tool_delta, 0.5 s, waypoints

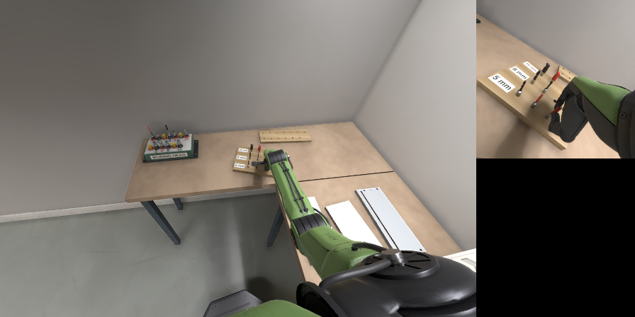R 138 709 573, 1 100 8, 8 -8 99, 0, tips 18 35 106, 19 55 108, 6 43 72, -10 40 64. Base. Head -17 49. Camera 755, 0 75 66, 100 0 0

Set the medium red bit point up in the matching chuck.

R504511407500500505501t500503499i500496499m500500496r500501496 E501500
